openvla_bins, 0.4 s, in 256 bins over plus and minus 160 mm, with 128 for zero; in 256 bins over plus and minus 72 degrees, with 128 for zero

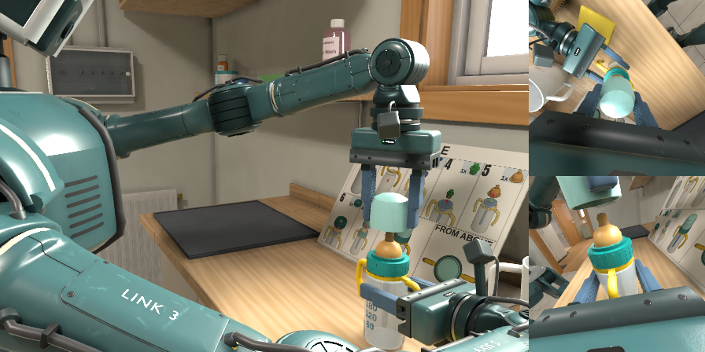R 179 163 616, -50 -8 86, 86 -10 49, 59. L 179 55 594, 0 98 19, -81 -11 58, 52. Base. Camera 1244, 0 -98 -19

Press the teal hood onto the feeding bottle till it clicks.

128 128 128 128 128 128 107 129 135 130 128 128 128 100 128 128 128
